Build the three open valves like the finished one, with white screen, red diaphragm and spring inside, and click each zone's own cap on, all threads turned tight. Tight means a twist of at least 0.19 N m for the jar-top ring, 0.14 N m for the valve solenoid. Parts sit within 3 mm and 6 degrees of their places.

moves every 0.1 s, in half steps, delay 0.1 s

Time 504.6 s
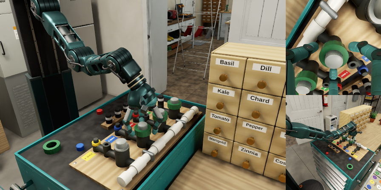C525 R498608417500600500406500534066t500459653i536521652m464521652e439562473

R498500497500406500500t500505500i496498500m504497500
R500500500501432497500t500506500i496498500m504497500
R500498500501468497500t500505500i496498500m504497500
Rt500500499i496498500m504497500
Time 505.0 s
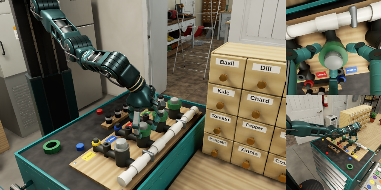C525 R498608416501600500403501477056t500465653i532518652m468518652e440549465

Rt500502500i499499500m501499500
Rt500511497i489493496m511493496
R500500500t500519494i479488492m520488492
R500500500500520500500t500523491i474485488m526485488
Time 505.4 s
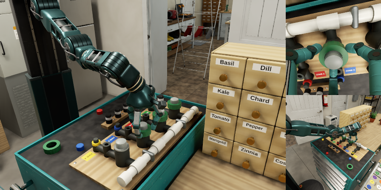C525 R498608416501600500403501476053t500466653i531518652m470517652e440548464

R500500500498552501500
R500500500498572501500
R499500498500578500500
R500500500502580499500
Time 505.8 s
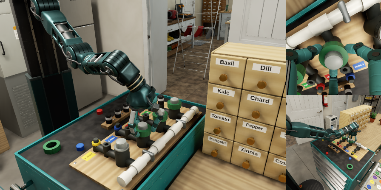C525 R498608416500600500401500512051t500467652i530517652m471517652e439557469

R498500501500582500500
R499500498498562501500
R500498500500532500500
hold
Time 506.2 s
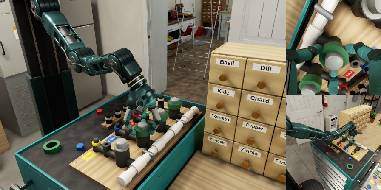C525 R498608416500600499416500554051t500468652i530517652m470517652e439563474

hold
R498500501500508500500t500514495i482489493m519489493
R498500501500510500500t500504499i495497499m506497499
Rt500499500i501500500m499500500
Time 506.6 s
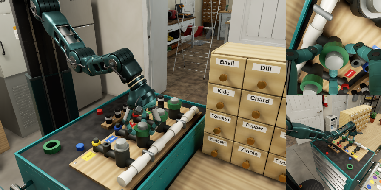C525 R498608416500600500417500556051t500468652i530517652m470517652e439563474

Rt500499500i501501500
R498498501t500499500i501501500m499501500
R498492501t500498500i501501500m498501500
R493470500t500494500i505503500m495503500
